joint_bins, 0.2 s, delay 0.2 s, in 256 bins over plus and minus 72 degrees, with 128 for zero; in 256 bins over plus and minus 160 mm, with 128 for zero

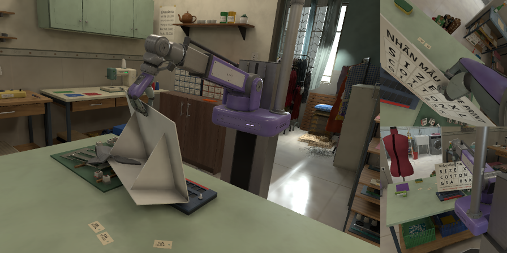R joints 7 104 110 -6 -89 6, 648 -77 303, -37 2 -93, 89 -26 -37, 0, tips 16 40 122, 22 53 120, 3 51 123, -12 51 118, -27 53 107. Torso joints 668. Base. Camera 1298 568 518, -79 -55 -27, -59 80 8

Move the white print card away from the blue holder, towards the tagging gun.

128 128 126 128 128 128 0 128 128 128 128 128 128 128 128 128 128 128 128 128 128 128 128 128 128 128
